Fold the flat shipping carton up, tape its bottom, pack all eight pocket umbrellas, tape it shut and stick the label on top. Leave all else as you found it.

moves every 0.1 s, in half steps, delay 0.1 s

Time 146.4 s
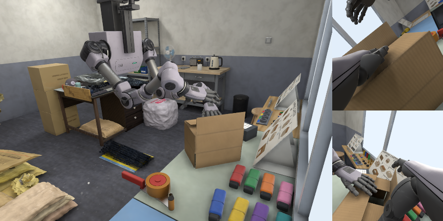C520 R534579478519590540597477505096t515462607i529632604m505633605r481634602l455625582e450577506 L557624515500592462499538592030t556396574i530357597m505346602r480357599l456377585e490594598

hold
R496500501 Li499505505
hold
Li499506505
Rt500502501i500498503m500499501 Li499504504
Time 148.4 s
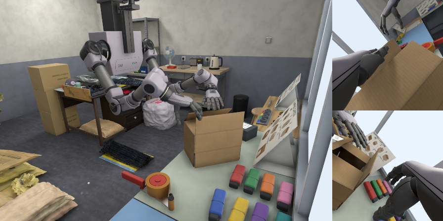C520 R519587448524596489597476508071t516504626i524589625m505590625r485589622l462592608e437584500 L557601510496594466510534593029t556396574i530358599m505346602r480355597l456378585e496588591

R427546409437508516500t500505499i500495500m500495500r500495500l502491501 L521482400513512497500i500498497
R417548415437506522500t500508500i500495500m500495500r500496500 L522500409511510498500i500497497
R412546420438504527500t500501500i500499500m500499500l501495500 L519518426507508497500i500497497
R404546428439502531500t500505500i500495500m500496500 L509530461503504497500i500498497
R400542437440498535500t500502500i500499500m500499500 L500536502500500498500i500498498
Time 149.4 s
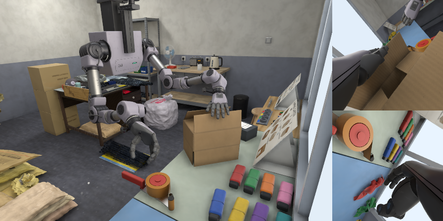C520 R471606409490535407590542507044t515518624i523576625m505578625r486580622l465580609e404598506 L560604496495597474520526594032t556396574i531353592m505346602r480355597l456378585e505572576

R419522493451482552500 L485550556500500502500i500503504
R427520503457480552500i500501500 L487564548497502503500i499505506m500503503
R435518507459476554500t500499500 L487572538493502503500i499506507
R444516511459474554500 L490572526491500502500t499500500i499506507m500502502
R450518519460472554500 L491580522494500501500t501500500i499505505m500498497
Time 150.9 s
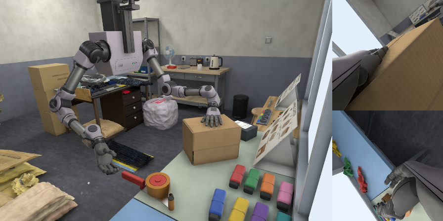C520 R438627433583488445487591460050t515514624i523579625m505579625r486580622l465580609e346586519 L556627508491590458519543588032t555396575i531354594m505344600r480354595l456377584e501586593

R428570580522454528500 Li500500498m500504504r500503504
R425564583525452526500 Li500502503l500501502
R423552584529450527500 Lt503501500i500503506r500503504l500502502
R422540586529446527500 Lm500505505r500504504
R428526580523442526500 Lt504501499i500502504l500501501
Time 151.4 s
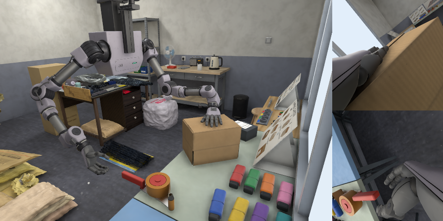C520 R420644457597518486478593471050t515514624i523579625m505579625r486580622l465580609e329567513 L557627508491590458519543588032t556396575i531355594m505345599r480354596l456377585e501586593

R439516574515436524500 Lm500504505r501504505l500502502
R452508565503432521500 Li500503504m500504505
R458504558494430517500 Lt504502500r501504505
R462502549491436512500 Lm500505506
R469500536492446508500 Lt503502500i500503503m500505506l500501502
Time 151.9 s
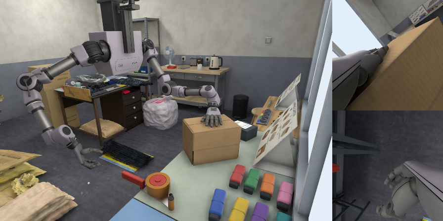C520 R405649477582537543479590462050t515514624i523579625m505579625r486580622l465580609e325551500 L557627508491590458519543588031t556396574i530356596m505346601r480355597l456378586e501586593

R481498520497466505500
Ll500501501
Lt501500500
Lt502501501i500503503m500505505r500504504l500499499
Lt501500501l500501500
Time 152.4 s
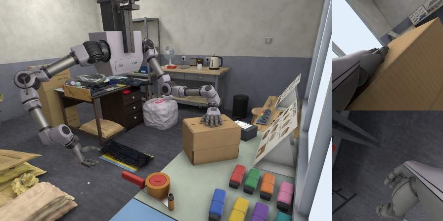C520 R401648481571541557484589456050t515514624i523579625m505579625r486580622l465580609e326547496 L557627508491590457519543588031t556397574i530356596m505346601r480355597l456379586e501586593

L494516507t502501501l500501501
Lt502501500m500505506l500500499 B501499501
L492518508i500503504l500499500 B502498503
L490516508506502499500t501500500 B503497504
L490516508m500505505 B504496505
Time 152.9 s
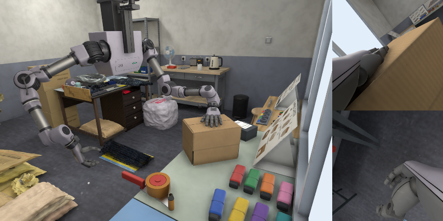C520 R402648480571541558485589456050t515514624i523579625m505579625r486580622l465580609e326547495 L556627508491590457519544588031t556397574i530356596m505346602r480355597l456378585e501587593

L489516510506502499500l500500499 B505495505
L488516509506502499500l500499498 B505494506
L486516509506504499500m500505505 B506494507
L482516508l500499499 B507494509
L481516510508504500500t501500500 B508493510
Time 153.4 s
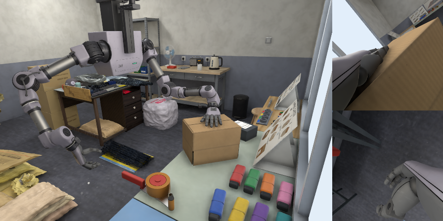C520 R405648476569541559485589456050t515514624i523579625m505579625r486580622l465580609e329547489 L556627508491590457519544588030t557396574i530357597m505347602r480356598l456379586e500588591

L481516510508504500500t499500500l500499498 B508492510
L481516512506504499500t501500500m500505506l499498497 B509491511
L479516511506504499500 B510490511
L477516511506504499500l500499499 B510490512
L477516511506506499500r500503503l500499498 B511490513
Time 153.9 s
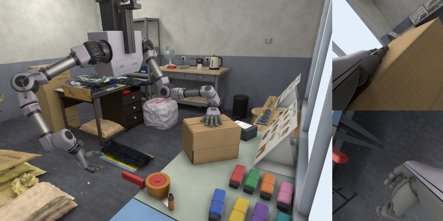C520 R411648469567541562487589455050t515514624i523579625m505579625r486580622l465580609e334547479 L556627508491590457519544588030t556396574i530357597m505346602r480356598l456378585e498589589

L475516511508506500500t500501500i500503503l500498498 B511490514
L475516511508506500500 B511489514
L474516512506506499500t499500500l500499498 B512488514
L474518512506506499500t502501500m500505505r500503504l500499498 B512488514
L474516512506506499500t504501500i499503503 B512488514
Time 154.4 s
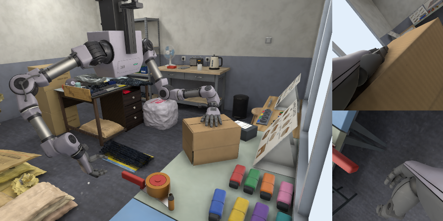C520 R418648460564541565490589455050t515514624i523579625m505579625r486580622l465580609e341547467 L556627508491590457519544588030t556396574i530357597m505346602r480356597l456378585e496591586

L473516512508506500500t503501500l500499498 B512488515
L473516512508506500500t502501500m500505505 B513488515
L470516514506506499500t499500500i499504504r500503503l500499499 B513488515
L473516512506506499500t501500500 B512488514
L473518512506506499500t502501500i499504504 B512488515
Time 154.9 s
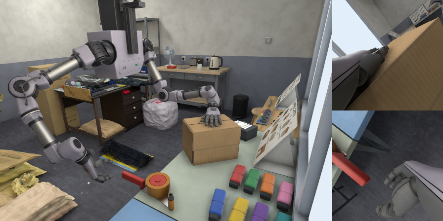C520 R427648451560541569492589454050t515514624i523579625m505579625r486580622l465580609e350547454 L556627508491590457519544588030t556397574i530357597m505347602r480356598l456378586e494594582

L473516512508506500500t501500501i499505505m500505506l500498497 B512488515
L473516510508506500500t498499501i499505505 B512489514
L473516512506506499500t498499501 B512489514
L474516512506506499500l500499498 B512489514
L474516512508506500500t500501500i499505506 B511489513
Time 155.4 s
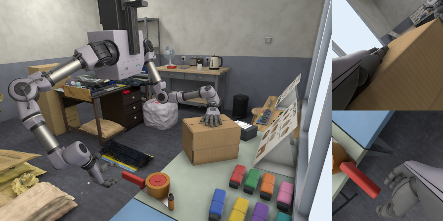C520 R435648444557541572494589454050t515514624i523579625m505579625r486580622l465580609e358547441 L556627508491590457518544588030t556396575i530357597m505346602r480355597l456378586e493595578

L477516511508506500500t501500500l500499498 B510490512
L477516511506506499500t499499500l500500499 B510491512
L477516509506506499500t498499500i499504505l500499499 B509491512
L479516509t498499500l500499498 B508492510
L479516509508504500500m500505505 B508492509
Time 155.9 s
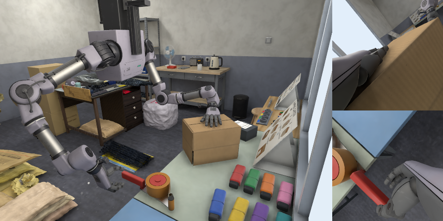C520 R444648437553541574497589454050t515514624i523579625m505579625r486580622l465580609e367547431 L556627508491590457519544588030t556396574i530357597m505347602r480355598l456378586e491597574

L481516510508504500500t499500500l500499498 B508493509
L482516508508504500500t500501500i499504504l500499497 B507493508
L484516508506504499500t500500501m500506505l500499497 B506494507
L486516509l500499496 B505495506
L486516509508502500500t499499500 B504496505
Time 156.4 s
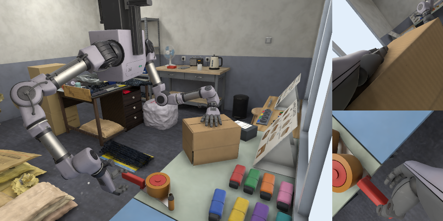C520 R449648432551541576498589454050t515514624i523579625m505579625r486580622l465580609e373547424 L556627508491590457519544588029t555396574i530357597m505347602r480356598l456379587e491597572

L488516507508502500500m500507507l500499497 B503497504
Lt499500500m500506506l500500501 B502498503
L492516506t501500500
Lt500501500
Lt500500501
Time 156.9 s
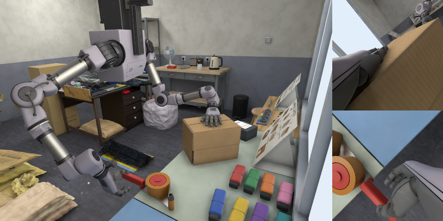C520 R451648431550541576499589454050t515514624i523579625m505579625r486580622l465580609e375547421 L556627508491590457518544588029t555396574i530357597m505347601r480355597l456378585e490598570

hold
Lt499499500i499504505
Lt499500500m500505507
hold
Lt501500500m500506507
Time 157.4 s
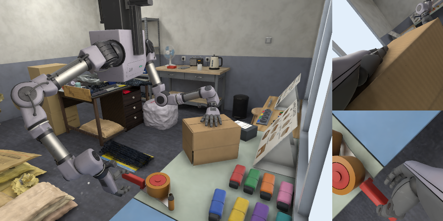C520 R451648431550541576499589454050t515514624i523579625m505579625r486580622l465580609e375547422 L556627509491590457518544588030t555396574i530357597m505346602r480355597l456378585e490598571

Lt501500500i499503504m500505506
Lt500500499m500504505
Li499503503
Li499504504
R510506509500502500500 L498504501500500500500t499500501i499504505m500505506
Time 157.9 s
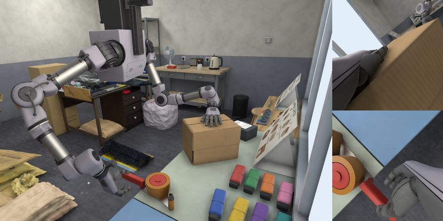C520 R451648431550541576499589454050t515514624i523579625m505579625r486580622l465580609e375547422 L556627509491590457518544588029t554396574i530357597m505346602r480355597l456378585e490598571

R535520527500510500500 L498510501t501500501i499503503
R552528543500512500500 L497516503
R547528546 Lm500503503r500501501
R537528544 L497516503m500503502r500500501
R531528544 Lt501501500i500501501m500503502
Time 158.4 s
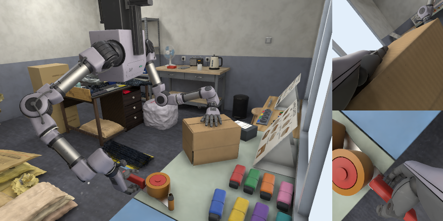C520 R461654439555541573496589454050t515514624i523579625m505579625r486580622l465580609e375560430 L556627508491589455518546587028t555396574i530358599m505348604r480357599l456378586e491598571

R530526546500500500500 Lt502501500i500501500m500502501r500501500
R531524544 Lt501501500i500501500m500502501
R526520537 Li500501499m500502500r500500499
R512512519 Li500500498r500499498
Lt502501500i500499497m500501499r500499498
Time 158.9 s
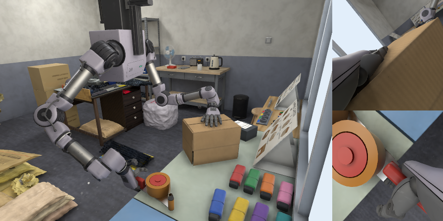C520 R469660450555540573496589454050t515514624i523579625m505579625r486580622l465580609e377573441 L556627508491589455518546587029t554396574i530357598m505348603r480357599l456378586e491598571

Li500500498m500502500r500500498
Lt503501501i500500498m500500498r500500498
Li500501502m500499498r500500498
R498500501 Lt502501500m500497497r500500498
R496500501 Lt500501500i500500502m500500501r500501498
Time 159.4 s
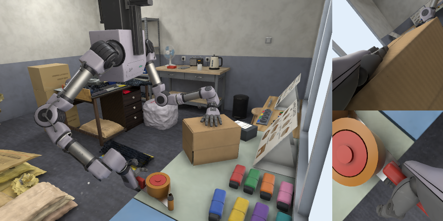C520 R469660450555541573496589454050t515514624i523579625m505579625r486580622l465580609e378574441 L556627508491589456518545587030t556396575i530357595m505347599r480355598l456378585e491598571

R496500501 Li500501502m500500502r500500497
Lt499500500i500501502r500501499
Lt502500500m500501503r500502500
Lt501500500i500502503m500500501r500501502
Rt501505500m500495500r501494500l501494500 Lm500502503r500500501
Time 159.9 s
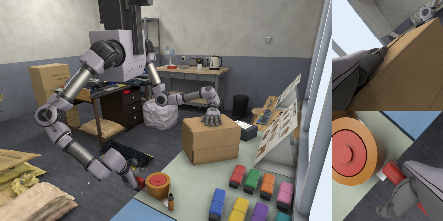C520 R469660450555541573496589454050t515514624i523579625m505579625r486580622l465580609e377574441 L556628508491589456518545587031t554396574i531355595m505345600r480355595l456377585e491598571

Rt503520500m500493502r501492502l503487500 Lr500500502
Rt504526497m500485495r501485497l503487500 Lt501501500i499504504m500502502
Rt505534489m500485495r501485496l503487499
Rt506534483m500486494r501485495l503487498 Lt502501500m500502502r500501502
Rt506531479m500487493r501486494l503487497 Lt504501500m500503503
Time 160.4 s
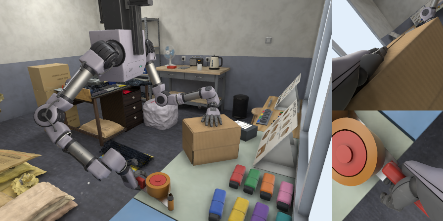C520 R469660450555541573496589454010t520546619i523579625m505563621r488563619l468564609e377574441 L556627508491589456518545587030t553396574i530356595m505345601r480354596l456378585e491598571

Rt505526475m500487492r501487493l503488496 Li499503504m500503504r500502503l500501502
Rt505522472m500488492r501487493l502488495 Lt502501500
Rt504518474m500489491r501488492l502489495 Lt499500500i499504505m500503504
Rt503512485i500498500m500489491r501489491l502489494 Lm500503503r500501502
Rt501507493i500495500m500490490r501490491l502490493 Lm500503503r500501501l501504504
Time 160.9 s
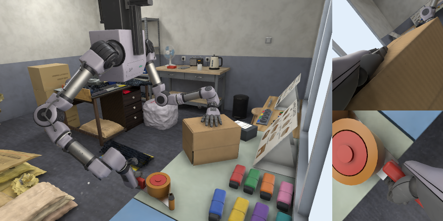C520 R469660450555542573496588453000t527577589i524582625m505544609r489542608l472544602e377573441 L556627508491589456518545587030t554396574i530356597m505346602r480355597l456378586e491598571

Rt501506496i500493500m500491490r501490490l502490493 Lt499500500r500502502l500501500
Rm500492489r501491490l502491492 Lm500503503
Rt501508497i500498500m500497493r500498494l501494494 Lr500501501
Rt501509495m500494489r500494490l501493492 Lt501500500
Rt501511493m500495489r500494489l501492491 Lt502501500
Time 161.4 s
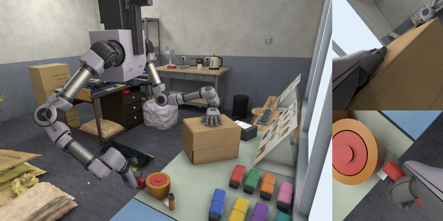C520 R469660450555542573496588452000t527577592i524581625m505532594r490530594l475532592e377573441 L556627508491589456518545587029t552396574i530357597m505347602r480355597l456379586e491598571

Rt501510493m500496490r500494489l501493491 Lt501500500
Rt502512491m500498492r500497491l501493490 Lr500502502
Rt502515487m500499492r500499493l501494490 Lt501500501
Rm500500493r500499493l501495490 Lt500500501
Rt502516485i500497500m500501494r500500493l501496492 Lt498500501
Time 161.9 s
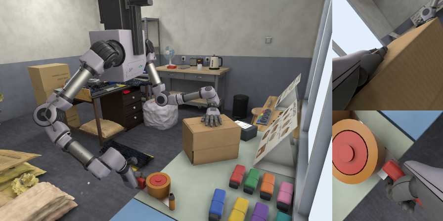C520 R469660450555541572498588452000t526571600i524583625m505527579r490523579l476524580e377573441 L556627508491589455518545587029t554396574i530357597m505347602r480355597l456379585e491598571

Lt497499500i499504504m500503504
Lt497499500l500500501
hold
hold
R496480501 Lt497499500m500503503l500500499
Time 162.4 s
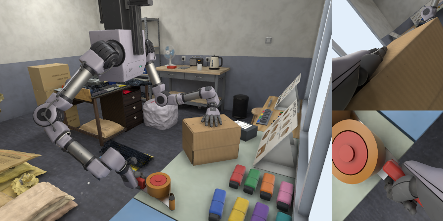C520 R469660450556541572499587451000t527572599i524583625m505528575r490524573l477522576e377573442 L556627508491589455518546587029t552395574i530357597m505346602r480355597l456378586e491598571

R496456501 Lm500502503l500501501
R498442501 Ll501500500
R506442501l500499497
R535448500503502495500l500499496 Lm500504503
R572452500505506487500l500498495 Lm500507506
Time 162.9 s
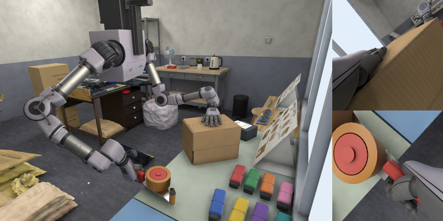C520 R469650450554541573495589454000t527573598i524585625m505528575r490524573l477521574e376564432 L556627508491589455518546587029t551395574i530357597m505346602r480355597l456378586e490598571

R600450503508510481500 Lt499500500m500503502
R612444504509512480500i499494500l501499496 Lm500502501
R618436503511512478500 Lt499500500m500502501
R620432506513512478500 Lt498500500m500502500
R615430509515512479500
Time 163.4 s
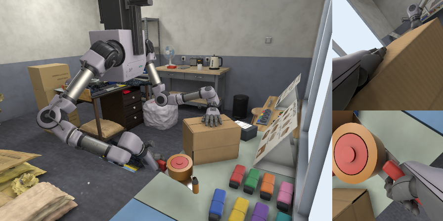C520 R498633451567523571506593463000t527573598i524585624m505528575r490524573l477520570e386574433 L556627508491589455518546587028t550395574i530357597m505347603r480356598l456378586e491598571

R615426509517514479500
R609428509521514482500 Li499503503m500504502
R608428513525514483500
R613424518528512484500 Lm500503502
R609428524532512487500 Li499504504
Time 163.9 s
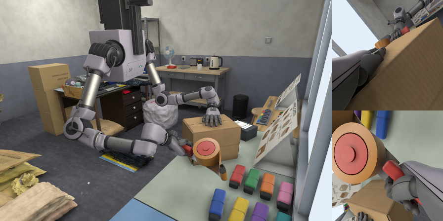C520 R529612453577497564518597483000t527573598i524585624m505528575r490524573l477520569e405589439 L556627508491589456518545587027t549395574i530357597m505348601r480355597l456378586e491598571

R609430528535510490500 Li499504505m500501501l500500499
R609432536539508493500 Li499503504m500502503
R613430545544504496500 Lr500501502
R609436552545502500500 Lm500502504
R605440560546498507500 Ll500500501
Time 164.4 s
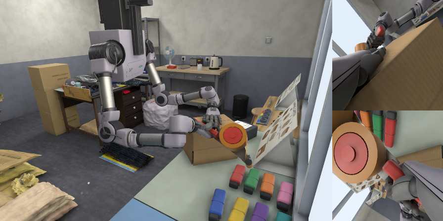C520 R559593462580469552524595519000t527573598i524585624m505528575r490524573l477520569e435598452 L556627508491589456518545587028t549394574i530357597m505347601r480355597l456378585e491598571

R605440570549494511500 Lm500503505r500501501
R597442576546490515500
R593442584545486519500
R586442590544484523500 Lm500503503r500501500
R580440597541480528500
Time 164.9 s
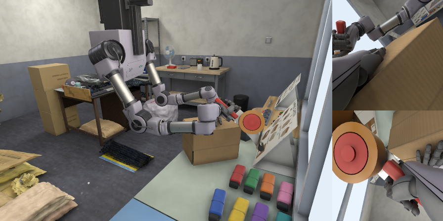C520 R586576481581459542508579561000t527573598i524585624m505528575r490524573l477520570e467594467 L556627508491589456518545587028t548394574i530357597m505347602r480355597l456378586e491598571

R571438599537476533500 Lr500502501
R563434599534474539500 Lm500503504r500502502
R555430599530472546500 Lr500501501
R545432589522474548500 Lt501500500
R531436571515478549500
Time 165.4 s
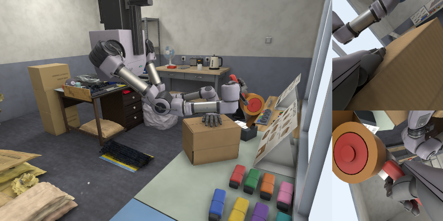C520 R604560508583473549469549581000t527573598i524585624m505528575r490524573l477520570e493575477 L556627508491589456518545587028t548394574i530357597m505347602r480355597l456378586e491598571

R519446550508482543500 Lr500501502
R509470525502490525500 Lm500503503
hold
Lr500502502
hold
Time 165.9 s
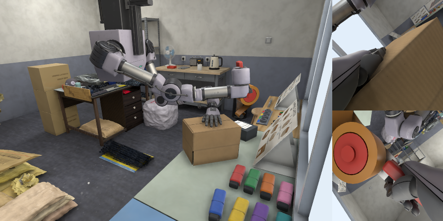C520 R608551517582490556450534579000t527573598i524585624m505528575r490524573l477520570e504559478 L556627508491589455518546587028t549394574i530357597m505347602r480355597l456378586e491598571

R500498500 Lr500502502
Lt500500501
R502498500500500502500
hold
Li499504504
Lt501500500
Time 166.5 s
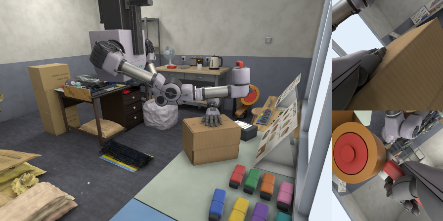C520 R608551517582490556450534579000t527573598i524585624m505528575r490524573l477520570e504559478 L556627508491589455518546587028t550394575i530357597m505347602r480355597l456378586e490598571

hold
Lt502501500
R500514500 Lt502501500
R500542500497500503500 L497514503t503501499
R498564501496500507500 L497516503t502501500
R498568501496500507500 L495518505t503501500
R492558500496500509500 L495518505t502501500i499504505
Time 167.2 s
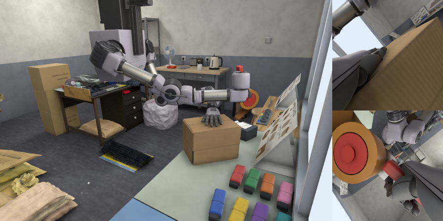C520 R608559517582493556449534579000t527573598i524585624m505528575r490524573l477520570e504560478 L556628508491589455518546587028t551395574i530357597m505347602r480355597l456378586e491598571

R482538496495500513500
R475524492494500517500 Li499504505
R472514489493500521500 Lt502500500m500503504
R475512492495500519500 Lt501500500l500500499
R481510493498500516500l500499497 Li499503504
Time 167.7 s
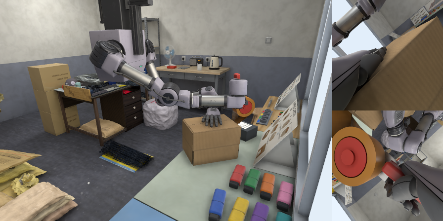C520 R604569516582503557446532578000t527573599i524584624m505528575r490524573l477520569e501565477 L556628508491589455519546587029t551395574i530356597m505346602r480355597l456378586e491598571

Ri500497500r500501499l500499496 L495518503t499500500m500502503r500502503
Ri500498500l500499495 Lt501501500i499503503m500502502
R490506498r500502499l500499495 Li499504505l500500501
R490496498t502515485 Lt501501501i499504504m500503503r500501502
R490480498l500499496 Lt501500501i499505505r500502503
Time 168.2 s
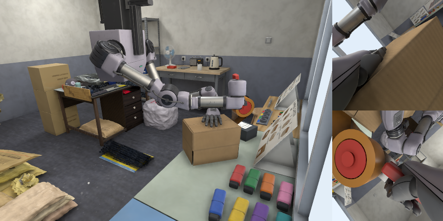C520 R603569516582502557446532577000t527572599i524583624m505528575r490525572l477520566e500566477 L556628508491589455519546587029t550395574i530356597m505346601r480355597l456378585e491598571

R490464498 Li499504504m500503504r500503504
R492458498 Li499504504m500503504r500502502
R490462500496502516500 Lt499500500i499503503m500503503r501505506
R484470498497502512500 Lr500501501
R478478497498502508500 Lt500501500i499503502
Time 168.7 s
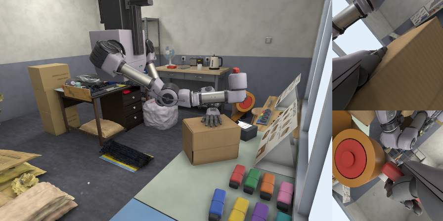C520 R603560516582501557446532578000t527572599i524583624m505528575r490526572l477521565e500565477 L556628508491589455519546587028t552395575i530357598m505347602r480356599l456378586e490598571

R476484496499502504500 Lt502501500i499503502m500503503
R474486498500500498500l500499496 Li499502501
R472488497501500496500l500499495 Li500501500r500501500
R470490495502500492500t501513488l500499494 Li500500499r500500499
R466496494502500490500 Lt502501500i500500498r500500499
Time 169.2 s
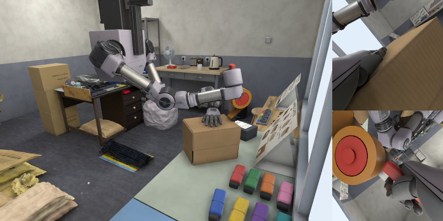C520 R598556515582498556448534578000t528574597i524585624m505528575r490526572l477521564e497570478 L556628508491589455519546587028t551395574i530357598m505347602r480356599l456378586e491598571

R461502493502500490500l500499495 Li500499497m500502502r500500499
R458504494502500490500 Lt501500500i500498496r500500499
R460504495502500490500 Li500498495r500501499
R460506495502500490500 Lt501500500i500498495r500501499
R463510493502498492500 Li500497495r500502499
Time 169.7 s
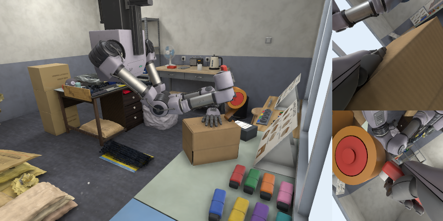C520 R587555513582488556452538579000t528573598i524585624m505528575r490526572l476522561e489579480 L556628508491589455519546587029t550394574i531355595m505346601r480355597l456378585e491598571

R461512493501498494500 Lt499500500i500501502m500503504r500502500
R459514490501500496500 Lt501501500m500504505r500498497
R459516490502500499500 Li499504505r500501502
R460518488502500499500
R458518488 Lt501500501r500500502
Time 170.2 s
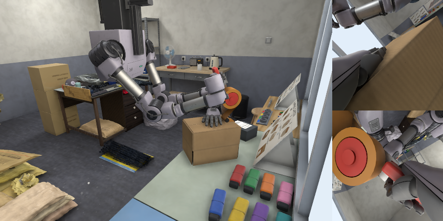C520 R578555511581481556454541579000t528573598i524585624m505528575r490526572l476522561e481586480 L556628508491589456519545587029t550395574i530355595m505346601r480354594l456378585e491598571

R465520492501500502500 Li500501502m500505505r500500502
Rl500499496 Lr500499499
R490516498i500498500l500499495 Lt500501500m500505506r500502503
Lt499500500i500502503
Rl500499495 Lt501501500m500506506r500502502l500501500
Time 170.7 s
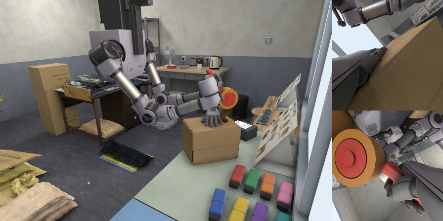C520 R572555509580477556457542580000t527572599i524583624m505528575r490526572l476522561e476589480 L556628508491589456518545587029t551394574i530355595m505346601r480354596l456378585e490598571

Rl500500495 L492502515504500501500t503502500i500501502m500505505
R490516498t502515486l500500495 L489472530508500500500t504502500i500502503m500505505r500502502
R488516499 L483458554511500498500t503501500m500505506
R486516497500500510500 L477466581515500497500t501499500i500499498m500501501r500500501l500501501
R486518497500500508500 L474482601517498498500t500499500m500497497r500499499
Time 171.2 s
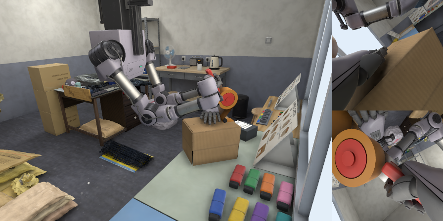C520 R571555509580477556457542580000t527572599i524584624m505528575r490526572l476523558e476590480 L554623514492591459519541589027t553396574i530358598m505350606r480356598l456379585e489599574

R486518497 L471490606517498498500t502500500i500499499m500496496l500500501
R476518496501500506500 L472498592515500499500m500497497l500499500
R463520493501500504500 L479512563510502500500
R447522488504500501500 L487522536t501501500i500500499
R435522487504500501500 L493530513502500500500t501501500i500499498
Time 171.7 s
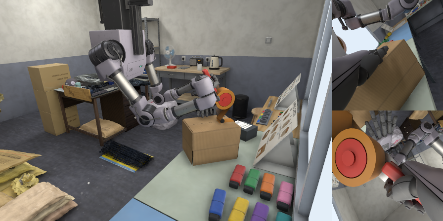C520 R566555508579476556457543579000t527572599i524584624m505528575r490526572l476523558e472592480 L549621538495596472519529594030t555396574i530356597m505347602r480355597l456378586e484602594

R426524485504500501500 L495526503t500501500
R422524484504500501500 Lt500499500i500501500m500501501
R417524485503498503500 Li500501500r500501502
R419524485503498505500 Li500501501r500502502
R417524485503500505500 Li500501500m500504504
